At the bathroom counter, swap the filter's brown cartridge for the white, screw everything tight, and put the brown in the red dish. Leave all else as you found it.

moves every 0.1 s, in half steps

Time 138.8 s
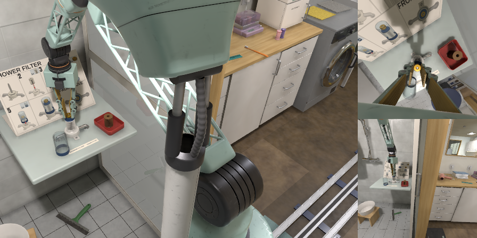C540 R392746542500600500600500497023e447577481

R500500500500580500500
R500500500500580500500
R500500500500580500500
R500500500500580500500
R500500500500580500500
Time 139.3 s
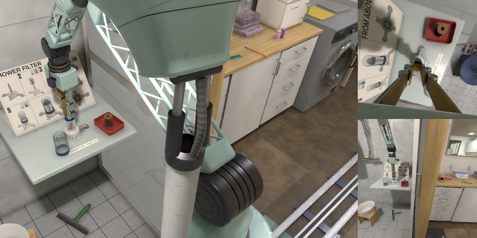C540 R392746542500600500571500430023e447577481

R500500500500580500500
R500500500499580502500
R500500500499582502500
R500500500500582500500
R500500500500580500500
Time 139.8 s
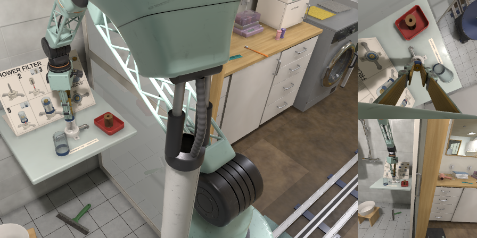C540 R392746543500600500511500401023e447577481

R500500500500580500500
R500500500500580500500
R500500500500580500500
R500500500500580500500
R500500500500580500500
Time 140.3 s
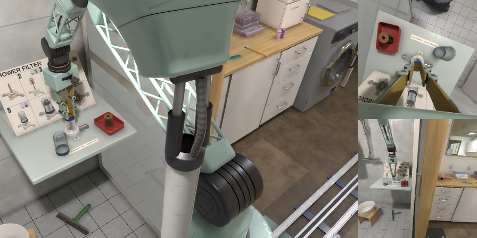C540 R392746543500600500435500424023e447577481

R500500500500580500500
R500500500500582500500
R500500500500574500500
R500500500500554500500
R500500500500536500500
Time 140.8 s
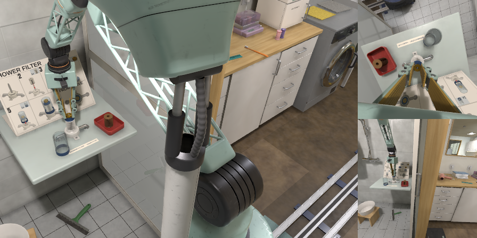C540 R392746543500600500403500477023e447577481

R500500500500528500500
R500500500500526500500
R500500500500526500500
R500500500500528500500
R500500500500528500500
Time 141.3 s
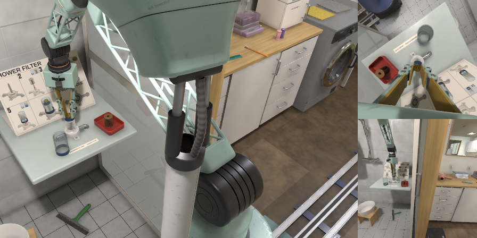C540 R392746543500600500400500503023e447578481

R500500500500530500500
R500500500500532500500
R500500500500532500500
R500500500500532500500
R500500500500532500500
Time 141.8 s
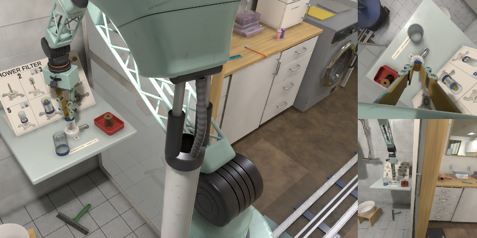C540 R392746543500600500405500531023e447578481

R500500500500526500500
R500500500500516500500
R500500500500512500500
R500500500500512500500
R500500500500512500500
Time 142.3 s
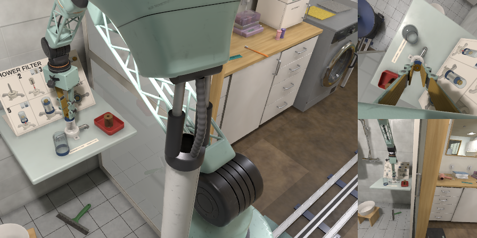C540 R392746543500600500410500544023e447578481

R500500500500512500500
R500500500500518500500
R500500500500526500500
R500500500500526500500
R500500500500498500500
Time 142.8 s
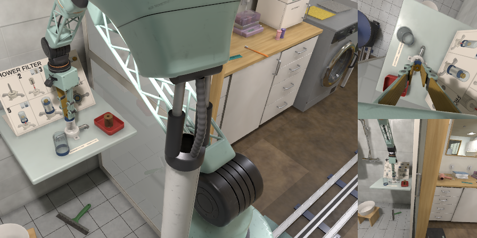C540 R392746543500600500418500558023e447578481

hold
hold
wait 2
R500500500500508500500
R500500500500518500500
R500500500500524500500
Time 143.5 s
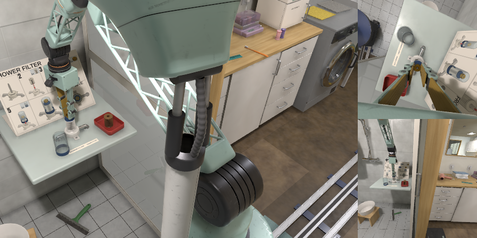C540 R392746543500600500419500558023e447578481

R500500500500524500500
R500500500500516500500
R500500500500508500519
hold
hold
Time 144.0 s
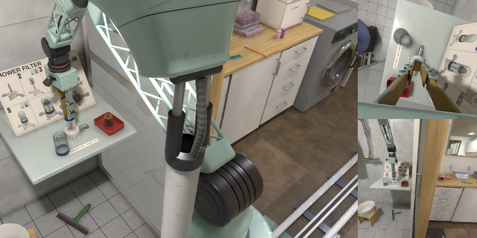C540 R392746542500600500425500566024e447578481

hold
hold
hold
R500496500500496500536
R500476500500468500500
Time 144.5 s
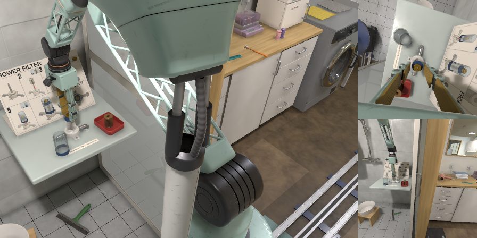C540 R392745543500600500423500564058e447577481

R499456495500436500500
R498456467500418500500
R493470436500414500500
R491486414500416500500
R492496410499416497500
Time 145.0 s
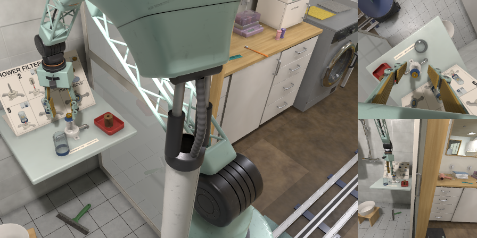C540 R390737531499600501400499502078e448567472

R493508408499416497500
R491516414498416499500
R496524435497414498500
R498530464497420498500
R497524485497448498500
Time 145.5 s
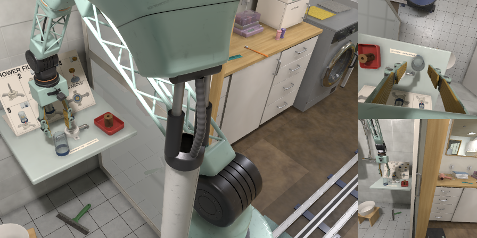C540 R389743512500600501432501427078e442564464

R500508496497480501500
hold
hold
hold
R497520501
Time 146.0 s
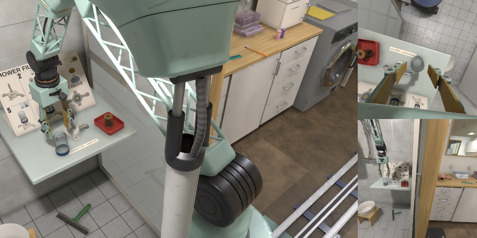C540 R389743512500600500435500424078e442565464

R498540499
R498554499
R500548500
R502538501
R500528500502500501474
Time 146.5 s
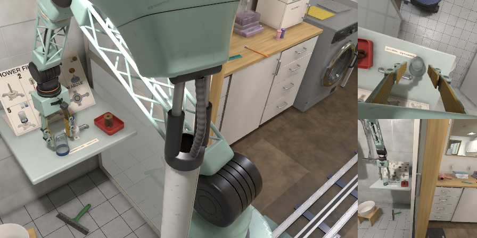C540 R389755512500600500435500424078e438572468

R501512498
R500504500
hold
hold
hold
R500496500500494500493
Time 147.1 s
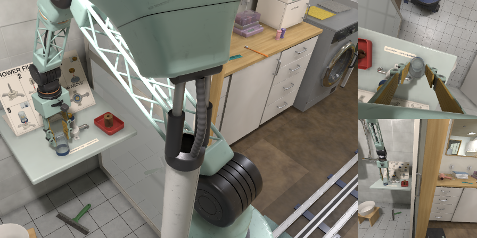C540 R389756512500600500435500424057e438574468

R500476500500466500504
R500454500500434500500
R500438500498418499500
R500434500498416499500
R500432500499418497500
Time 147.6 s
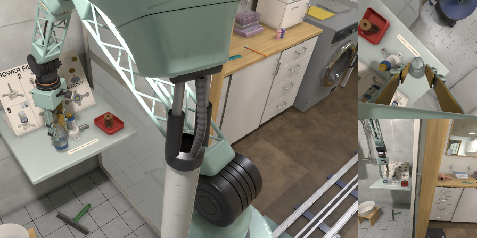C540 R389746512499600500478500402057e442565465

R501432503501420498500
R500438509498422499500
R502440517498422499500
R502444529498422499500
R504450537500422500500
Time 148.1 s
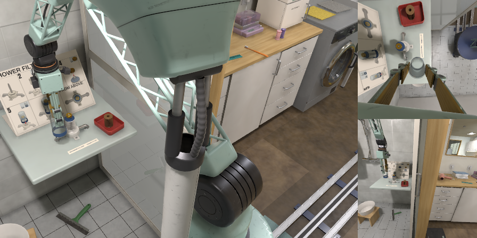C540 R389729514500600500550500413057e448556461

R504464549500424500500
R505476556500424500500
R505486560500424500500
R506492561503424499500
R505496563503424499500
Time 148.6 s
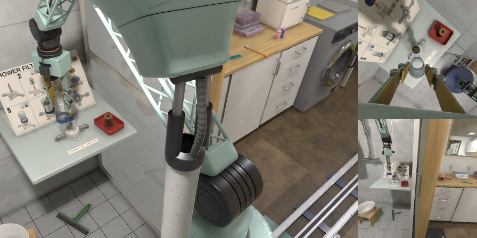C540 R390721530500600499597500474057e452558468

R505502563502424501500
R506508559502424501500
R506518542503422502500
R501522522503424502500
R500518509503450502500
